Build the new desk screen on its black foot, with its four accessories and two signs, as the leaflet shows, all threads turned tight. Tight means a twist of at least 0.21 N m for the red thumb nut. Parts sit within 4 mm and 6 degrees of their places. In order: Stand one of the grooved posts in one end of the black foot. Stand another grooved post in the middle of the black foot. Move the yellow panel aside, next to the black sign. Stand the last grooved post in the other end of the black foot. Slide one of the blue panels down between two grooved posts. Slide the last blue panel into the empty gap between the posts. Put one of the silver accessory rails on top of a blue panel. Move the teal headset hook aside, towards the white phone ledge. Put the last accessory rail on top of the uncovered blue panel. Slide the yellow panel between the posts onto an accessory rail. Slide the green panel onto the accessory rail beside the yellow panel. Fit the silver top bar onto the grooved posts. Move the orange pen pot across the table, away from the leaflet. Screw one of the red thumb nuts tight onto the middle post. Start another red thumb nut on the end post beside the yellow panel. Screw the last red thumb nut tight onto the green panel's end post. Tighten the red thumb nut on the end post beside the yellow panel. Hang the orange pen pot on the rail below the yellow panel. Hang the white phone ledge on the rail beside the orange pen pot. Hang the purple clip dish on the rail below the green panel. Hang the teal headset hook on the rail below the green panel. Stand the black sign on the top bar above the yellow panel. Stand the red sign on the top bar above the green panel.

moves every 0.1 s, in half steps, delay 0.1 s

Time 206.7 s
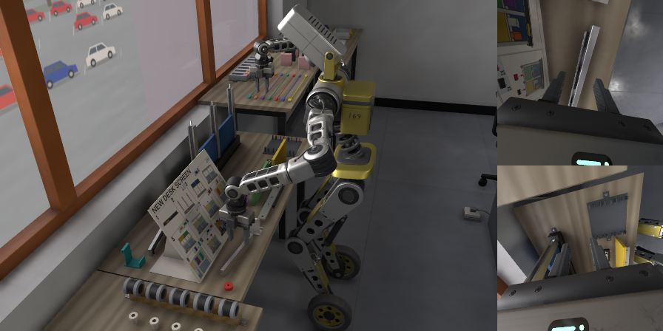C529 R509694774499600500595501469034e578641797 L481747556500600500588500453050e547665547

L503526501
L502536499501500502500
L502538499e482492502
L500538500e473486503
L500536500e470486504
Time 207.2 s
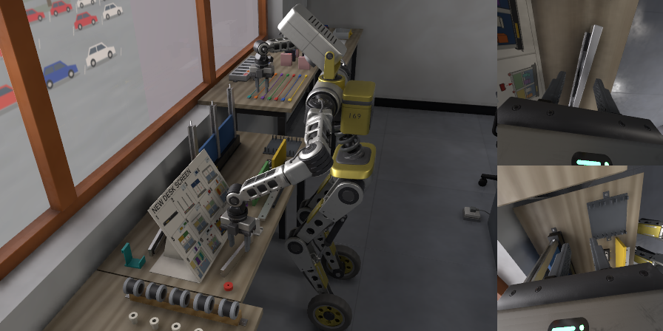C529 R509694774499600500595501469034e577641797 L481755556500600500588500453050e544664547

L500528500e476492504
L500518500
L500508500
hold
hold
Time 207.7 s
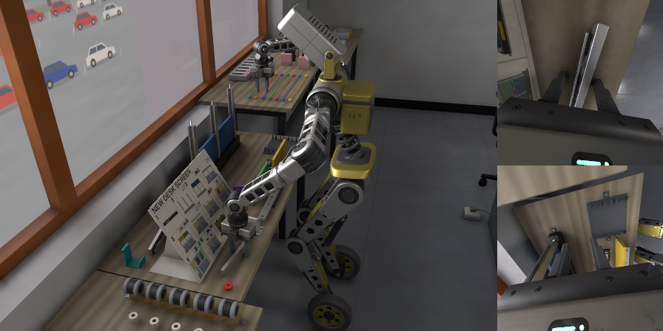C529 R509694774499600500595501469034e577641797 L481761556500600500588500453050e538662548

L500500500500500500460
L500500500500500500460
L500500500500500500461
hold
L500494500
L500482500
